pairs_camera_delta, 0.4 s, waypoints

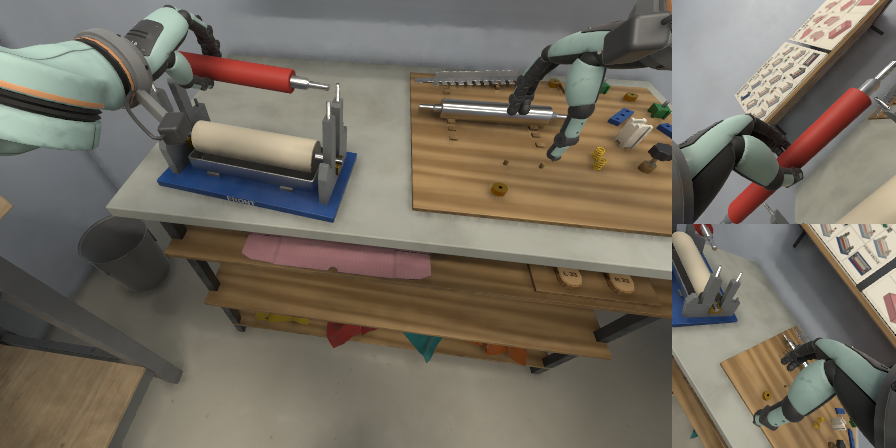R 215 -105 330, -1 62 79, -11 -78 61, 67, tips 13 0 104, 18 79 106, 4 78 105. L -161 -201 391, 19 -8 98, -19 97 12, 23, tips 12 -21 104, 18 -56 105, 3 -57 105. Base. Head 0 34. Camera 398, 0 -62 -78

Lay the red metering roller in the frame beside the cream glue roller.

R: position x=+1 y=+0 z=+0 thumb thumb_x=+0 thumb_y=+0 thumb_z=+1 index index_x=+0 index_y=+1 index_z=+0 middle middle_x=+0 middle_y=+0 middle_z=+0 | L: position x=+5 y=+55 z=+54 rotation rx=-0.6 ry=+0.6 rz=-0.5 grip=-14 thumb thumb_x=+1 thumb_y=-17 thumb_z=-5 index index_x=-1 index_y=+10 index_z=-3 middle middle_x=+0 middle_y=+5 middle_z=-2 | base forward=+0 left=+0 turn_left=+0.0
